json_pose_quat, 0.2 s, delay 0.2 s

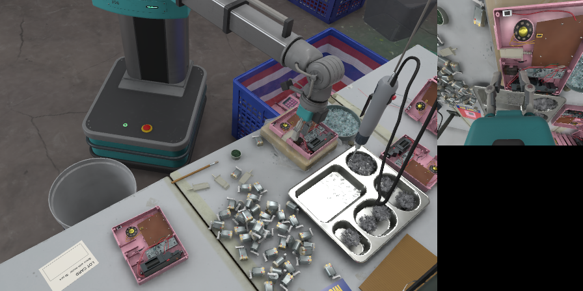R 593 629 792, 12 -10 -99, -76 63 -16, 30. Camera 1332 491 1570, -64 -7 -76, -16 99 5
{"arm": {"position": [0.593, 0.629, 0.792], "rotation": [0.035, -0.423, 0.903, -0.070], "gripper": 0.030}}

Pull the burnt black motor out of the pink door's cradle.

{"arm": {"position": [0.593, 0.629, 0.776]}}
